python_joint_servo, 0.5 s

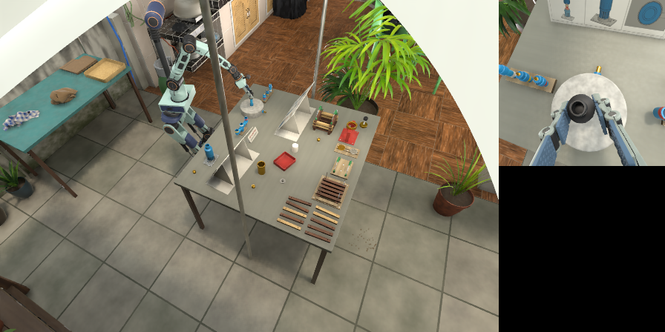R joints 2 27 18 113 -29 16 27, 584 124 174, 44 10 -89, 20 -98 -1, 40. Torso joints 361. Base. Camera 993 -1713 1638, -16 60 -79, 98 17 -7
arm.servo_j([0.042, 0.473, 0.315, 1.973, -0.511, 0.280, 0.468])
arm.gripper.move(0.040)
torso.move(0.361)
base.move(0.000, 0.000, 0.000)

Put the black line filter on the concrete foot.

arm.servo_j([0.070, 0.464, 0.342, 1.973, -0.493, 0.295, 0.444])
arm.gripper.move(0.030)
